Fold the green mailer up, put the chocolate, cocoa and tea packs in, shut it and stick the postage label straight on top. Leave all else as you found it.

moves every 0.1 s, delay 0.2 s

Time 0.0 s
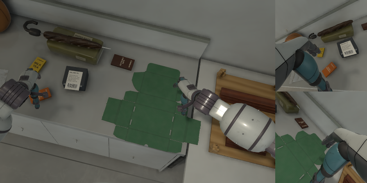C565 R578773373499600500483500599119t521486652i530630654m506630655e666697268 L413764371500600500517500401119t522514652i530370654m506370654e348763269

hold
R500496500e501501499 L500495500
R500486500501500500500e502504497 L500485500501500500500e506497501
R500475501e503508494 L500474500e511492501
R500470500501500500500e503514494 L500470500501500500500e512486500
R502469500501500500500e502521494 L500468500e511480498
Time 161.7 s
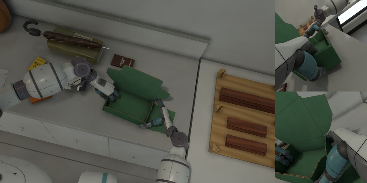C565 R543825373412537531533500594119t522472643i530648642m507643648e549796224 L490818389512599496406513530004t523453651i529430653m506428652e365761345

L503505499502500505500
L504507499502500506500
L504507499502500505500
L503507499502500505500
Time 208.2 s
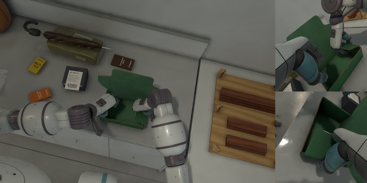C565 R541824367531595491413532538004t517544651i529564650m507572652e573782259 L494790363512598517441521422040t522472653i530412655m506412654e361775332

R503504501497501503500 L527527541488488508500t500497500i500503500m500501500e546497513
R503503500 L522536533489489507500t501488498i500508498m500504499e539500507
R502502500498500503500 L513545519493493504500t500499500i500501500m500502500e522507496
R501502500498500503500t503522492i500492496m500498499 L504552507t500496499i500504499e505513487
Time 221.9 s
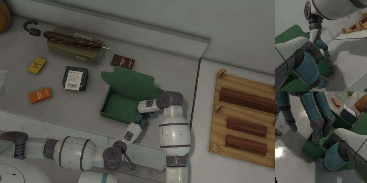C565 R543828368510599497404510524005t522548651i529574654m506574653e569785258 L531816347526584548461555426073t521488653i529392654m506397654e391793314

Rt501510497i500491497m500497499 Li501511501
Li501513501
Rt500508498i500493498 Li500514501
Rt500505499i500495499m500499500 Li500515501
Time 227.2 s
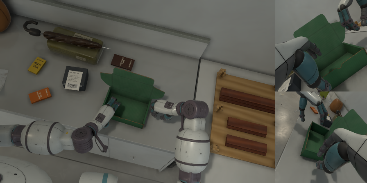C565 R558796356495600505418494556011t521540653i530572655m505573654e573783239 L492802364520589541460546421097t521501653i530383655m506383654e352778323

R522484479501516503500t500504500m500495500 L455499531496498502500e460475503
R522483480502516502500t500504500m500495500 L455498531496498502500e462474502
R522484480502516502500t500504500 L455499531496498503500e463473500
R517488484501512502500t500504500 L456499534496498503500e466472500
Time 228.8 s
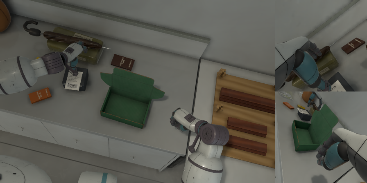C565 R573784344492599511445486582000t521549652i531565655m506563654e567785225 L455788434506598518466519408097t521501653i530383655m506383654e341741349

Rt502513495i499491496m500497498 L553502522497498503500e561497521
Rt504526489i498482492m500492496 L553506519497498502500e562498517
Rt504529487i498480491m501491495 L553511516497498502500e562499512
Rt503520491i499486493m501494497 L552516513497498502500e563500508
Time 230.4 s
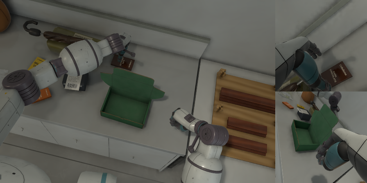C565 R574784344492599511445486583000t519554650i529563654m506562653e567785224 L509801455498600504471503404097t521501653i530383655m506383654e408738361

Rt500499500i498500500m499501500
Rt500494501i498503501m500502501
Rm500502501
R501501500t500496501
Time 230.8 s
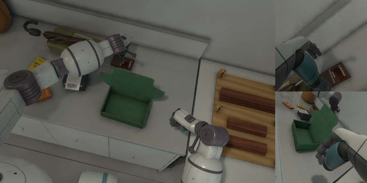C565 R573784343492599511445486583000t520553650i532564654m505563654e567785224 L510801455498600504471503404097t521501653i530383655m506383654e409738361

Rt500501500i500499500m500499500 L500513501
Rt502515495i499489496m500495497 L500529501500499500500e508505496
Rt504528488i498481491m501490495 L499540500e510502497
Rt504528487i498481490m501491495 L500537501500499500500e511497499
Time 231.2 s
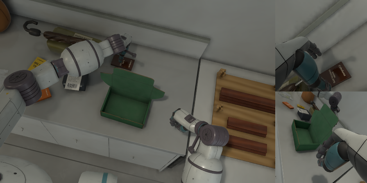C565 R574784343492599511445486583000t520550651i531565655m505563654e567785224 L510805455497600504471503404097t521501653i530383655m506383654e411739360

Rt503518492i497488494m501494497 L500533501500499500500e512500498
Rt502508496i498495497m501497498 L499531500e511507495
Rt503500499i503497499m500498499 L499526500e510509493
Rt500493502i499503502m500501501 L500522500e510508493
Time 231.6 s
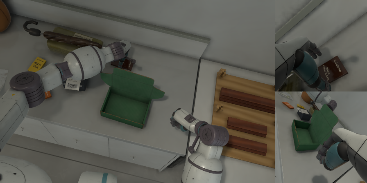C565 R574785343492599511445486583000t518558648i531562653m505562654e567785224 L510821455497600503473502404097t521501653i530383655m506383654e416740359

Rt500490503i499505503m499502502 L500515500
Rt500491503m500502501 L500508499
hold
Rt501507497i499493497m501497498 Li500501500m500501500
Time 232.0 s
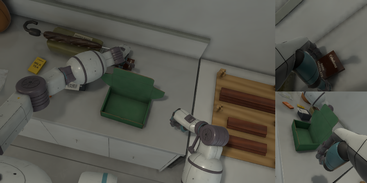C565 R574785343492599511445486583000t519552650i532565655m505564655e567785224 L510828455497600503473502404097t521501653i530383655m506383654e419742357

Rt503522491i498484492m501493496 L500503500t501497500i500504500m500505500
Rt505531486i498479489m501489494 Lt501496500i500505500
Rt504523491i498485493m501492496 Li500505500m500505500
Rt504514495i500490496m501495498 Lt501495500i500505500m500505500
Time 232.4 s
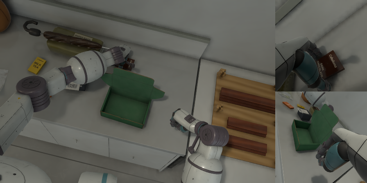C565 R574785343492599511445486583000t519554649i532561653m505562653e567785224 L510828455497600502473501404095t521500653i530386655m506386654e419742357

Rt504506498i503494498m501498499 Lt501494500i500505500m500505500
Rt501496501i497504502m500499500 Li500505500m500505500
Rt500489503i499507503m500502501 Lt501493500i500505500m500505500
Lt501492501i500505500m500505500
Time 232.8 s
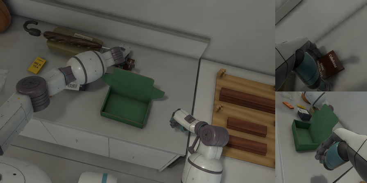C565 R574785343492599511445486583000t519558648i533560653m504564654e567785224 L510828455497600503473502404088t521500653i530390654m506391654e419742357

Rt500491502 Li500505500m500505500
Rt501500500i500499499m500499499 Lt500492501i500506500m500505500
Rt503516495i499489495m501494497 Li500505500m500499500
Rt505529489i497481491m501490495 Lt500494500i500505500
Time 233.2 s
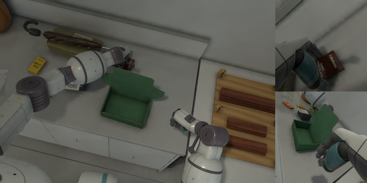C565 R574784343492599511445486583000t519548650i533565656m505565655e567785224 L510828455497600503473502404081t521498653i530395654m506397654e419742357

Rt504528488i497482491m501491495 Lt501494500i500505500
Rt503517493i496490495m501494497 Lt501494500i500505500
Rt502504497i498497498m502497498 Lt501493500i500505500
Rt503497500i503499500m502497499 Lt501493500i500499500
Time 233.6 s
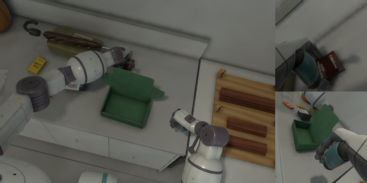C565 R574785343492599511445486583000t518561647i530559652m503563654e567785224 L510828455497600503473502404078t521495653i529399654m506396654e419742357

Rt500490503i501505503m501500501 Lt501493500
Rt499487504i501507504m500501501 Lt501495501i500502500m500501500
Rt499488503i501507503 Lt501487501i500508500m500504500
Rt498488503 Lt501479500i500514499m500506499
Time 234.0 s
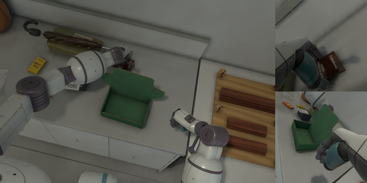C565 R574784343492599511445486583000t519559647i533559653m505563654e567785224 L510828455497600503473502404076t521493653i529399654m506396654e419742357

Rt498489502i501506502m499503501 Lt501475498i500514498m500507499
Rt499497500i500499500m499500500 Lt502475498i500515498m500505499
Rt502515495i498488495m500495498
Rt505528489i497480490m502490495 Li500516498m500505499
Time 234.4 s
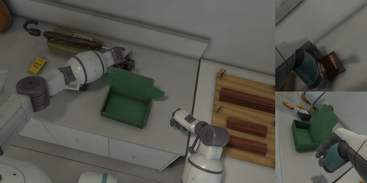C565 R574784343492599511445486583000t517548649i534567656m504565655e567785224 L510828455497600502473501404070t521491653i530402655m506400654e419742357

Rt501488504i498504501m501502501
Rt500485505
Rt500487505i497511504 L500502501
Ri498503501m500501500 L501485501
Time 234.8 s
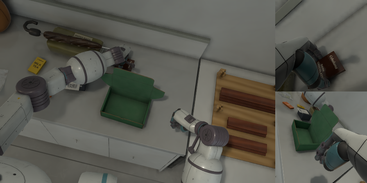C565 R574784343492599511445486583000t519555648i535559653m505564655e567785224 L510828455497600502473502404070t521491653i530402655m506401654e419742357

Rt501500501i499500500 L502462500
Rt501501501 L503444500
Rt501502501m501499500 L501441499e484474514
Rt501503500i499499499 L501444498e486474514
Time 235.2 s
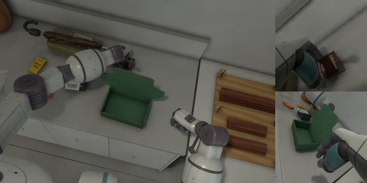C565 R574784343492599511445486583001t519545652i531566656m505565655e567785224 L511818455497600504473503404070t521491653i530401655m506400654e413737360

Rt501504500 L499443499e486474513
Rt501504500 L488451497e475480512
Rt501504501 L472458496e461484511
Rt502503499i499497499m500499499 L458476495499507500500e448492507
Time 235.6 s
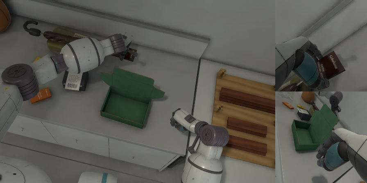C565 R574785343492599511445486583000t520548653i530565655m506564655e567785224 L510794454497600504473503404070t521491653i530401655m506400654e405727365

Rt503516494i499488495m500494497 L452489496499515500500e440497503
Rt503519492i499486494m501493496 L449499496499518500500e438500499
Rt503517494m501495497 L449503495500519500500e440501496
Rt502508497i500493498m500499499 L450500495500520500500e442498494
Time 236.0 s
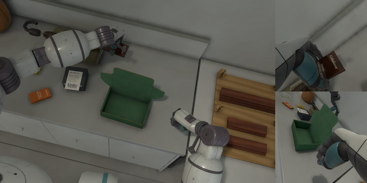C565 R574784343492599511445486583000t521552652i530564654m506562654e567786224 L493785452497600505460503408070t521491653i530401655m506400654e381726366

Rt501501500i500498500m500502501 L450499495499520500500e446496492
Rt500499500i500499500 L450501494499519500500e450497490
L450501494500519500500e453496488
Rt500500499i500499499 L454502487500520500500e455497486
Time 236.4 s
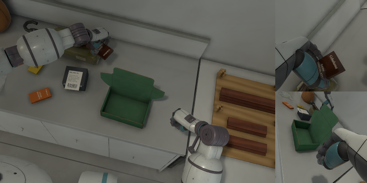C565 R574785343492599511445486583000t521551652i530564655m506563654e567786224 L473786449498600506436503423070t521491653i530401655m506400654e358725362

L459505477499520500500e457499484
L471507465499520500500e462502484
L482507457499519500500e468503484
Rt501502500 L490508452499519500500e474505486
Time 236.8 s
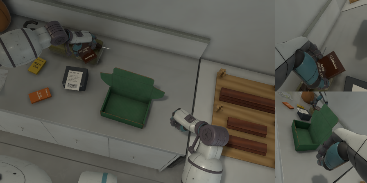C565 R574785343492599511445486583000t520549652i530564654m506563654e567785224 L455788441499600508417504445070t521491653i530401655m506400654e340724355

L493507452500520500500e477504487
Ri500498500 L494509451499520500500e480505487
L493509451499520500500e482504487
L494508452499520500500e484504488
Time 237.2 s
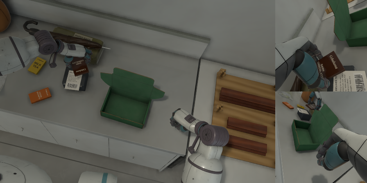C565 R574785343492599511445486583000t520550652i531564654m506563654e567786224 L451791421501600509405504470070t521491653i530401655m506400654e330726349

L496509452499520501500e487505490
L506509454499519501500e497507496
L519507459500519500500e509507503
Rt501503500i499498499 L534506469500520500500
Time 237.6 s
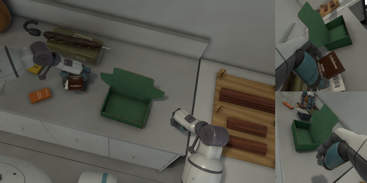C565 R574785343492599511445486583000t520549652i531564655m506563654e567786224 L450795401503600509400503498070t521491653i530401655m506400654e325729345

L543505479499520501500
L550503485499514501500
L553502487e544506519
L554502487e543504517
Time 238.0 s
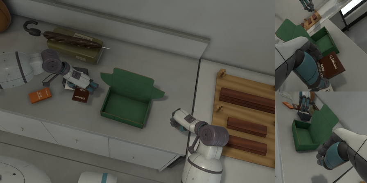C565 R574784343492599511445486583000t520550653i530564655m506563654e567785224 L465798390505600508403503526070t521491653i530401655m506400654e339733351

L554502486e544505515
L554503486e545506512
Rt501502499i500498499 L555503487e546505510
L555502487e547505508
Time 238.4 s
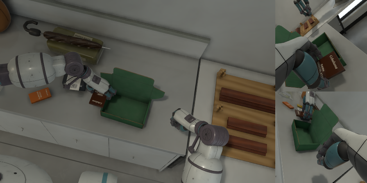C565 R574785343492599511445487583000t520550653i530564655m506563654e567785224 L488799385504600507404502528070t521491653i530401655m506400654e358735359

L553503487e546505506
L536502490e531503503
L514500496
L500499501
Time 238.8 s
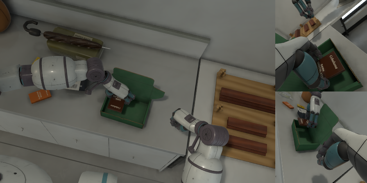C565 R574785343492599511445487583000t520550653i530564655m506563654e567785224 L511800380504600507404502528070t521491653i530401655m506400654e376736362

hold
hold
hold
L500499500
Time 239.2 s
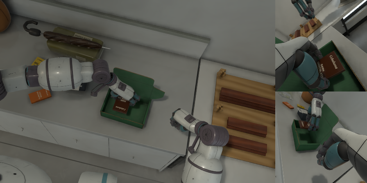C565 R573784343492599511445486583000t520550653i530564655m506563654e567785224 L512800380505600507404502528070t521491653i530401655m506400654e376736362

L499498500t503476498i499516498m500504500
L498498501
hold
hold
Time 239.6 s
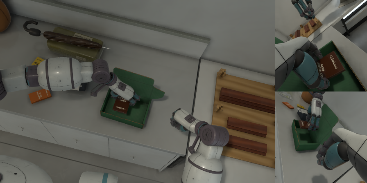C565 R574785343492599511445486583000t520550653i530564655m506563654e567785224 L512800380505600507404502528070t521490653i530401655m506400654e376736362

hold
L507515500
L513531499
L514541498500501500500
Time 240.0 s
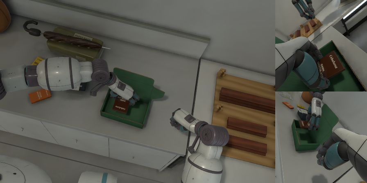C565 R574785343492599511445486583000t520550653i530564655m506563654e567785224 L512800380505600507404502528070t522490653i529401655m506400654e377737361

L510538499e514518493
L505534500e509515493
L501530499e505513493
L500524500e503511494
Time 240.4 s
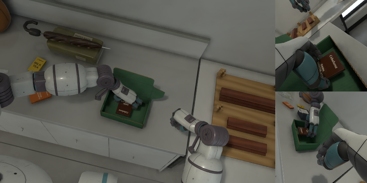C565 R574785343492599511445486583000t520550653i530564655m506563654e567785224 L517817380504600507404502529070t522490653i529401655m506400654e383746358

L500520499t501483499i500513498m500504499e502510495
L500513499t500494500i500504500m500501500e501506497
L500504500t500501500i500499500m500499500
hold
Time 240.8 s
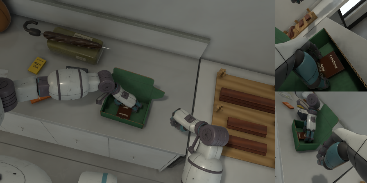C565 R574785343492599511445486583000t520550653i530564655m506563654e567786224 L517827380505600507404502529070t522491653i529401655m506400654e385750356

Li500499500m500499500
Lt500501500m500499500
Lt500503500i500497500m500497500
Lt500506500i500491500m500492500
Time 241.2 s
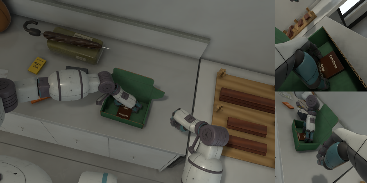C565 R574785343492599511445486583000t520550653i530564655m506563654e567785224 L517827380505600507404502529074t521493653i530399655m506398654e385749356

Lt500508500i500488500m500490500
Lt500504500i500492500m500492500
Lt501500500
Lt500497500
hold
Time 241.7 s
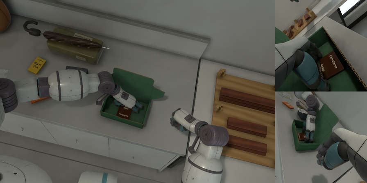C565 R574785343492599511445486583000t520550653i530564655m506563654e567785224 L517827380505600507404502529091t521499653i530387655m506388654e385749356

Rt501501499
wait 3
L500477499
L499454499
L494443501e486472513
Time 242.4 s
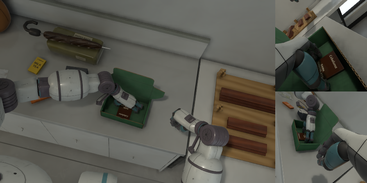C565 R574785343492599511445486583000t520549652i530564654m506563654e567786224 L517824380505600507404502529089t521497653i530387655m506387654e384748357

L486450501e481474511
Rt501502500 L471463504e469480506
L457477507e458486500
L448490509e452493495
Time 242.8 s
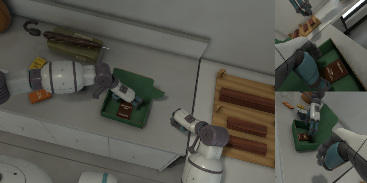C565 R574785343492599511445486583000t520549652i530564654m506563654e567785224 L511803380505600508404502529089t521497653i530387655m506387654e375738361

L445496510499501500500t500498500m500502500e451495492
L444500510499506500500t500495500i500504500m500504500e455497490
L445501510499511501500m500504500e461496489
L445501510499513501500e466496489
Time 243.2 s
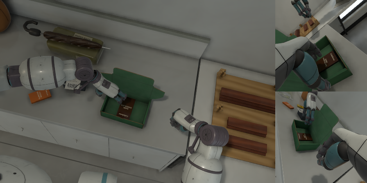C565 R573785343492599511445486583000t520550652i530564654m506563654e567786224 L488800383506600508405503532086t521495653i530388655m506389654e355735357

L445501510499514501500t500495500m500502500e469495489
L444502510498514501500t500499500m500501500e471495490
L445501510498515502500e474494491
L445501510499515502500t500502500e477494491
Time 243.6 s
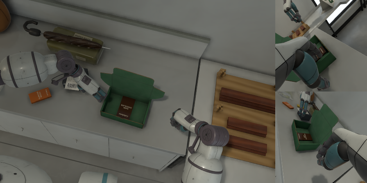C565 R574785343492599511445486583000t520550652i530564654m506563654e567785224 L465801386507600506413503550078t522490653i530391655m506392654e341734352

L445500511499515502500e478493491
L445501510499514501500e479492491
Rt501503500 L445502510498514501500e481492492
L445501511499515502500e483491493
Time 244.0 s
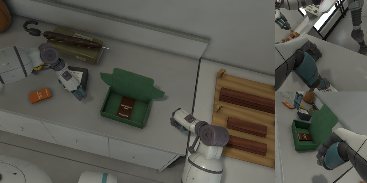C565 R574785343492599511445486583000t520550652i530564654m506563654e567785224 L441801389507600504426502567080t521492653i530391655m506392654e330731347

L444502511499515502500e485492494
L445502509499514502500e485492494
Rt501502499 L445500510499514502500e487491494
L445500510499515502500e488491495
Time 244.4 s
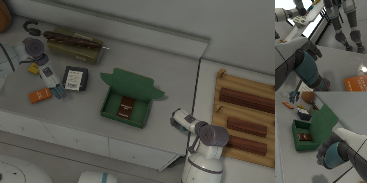C565 R574785343492599511445486583000t520550653i530565655m506564654e567786224 L418801393506600502442502581080t521492653i530391655m506392654e323728344

L449500510499514502500e490491496
L467502506499509502500
L488500503
hold
